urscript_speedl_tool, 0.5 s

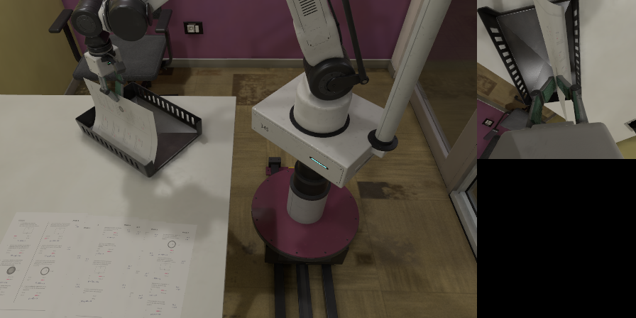R -377 684 857, 0 100 0, -62 -1 -79, 2. Base. Camera 1623, -1 75 66, 100 2 0

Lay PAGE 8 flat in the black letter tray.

speedl(in_tool([0.001, -0.135, 0.114, -0.23, 0.00, 0.00]), a=5)
rq_move(255)
set_base([0.000, 0.000, 0.000])
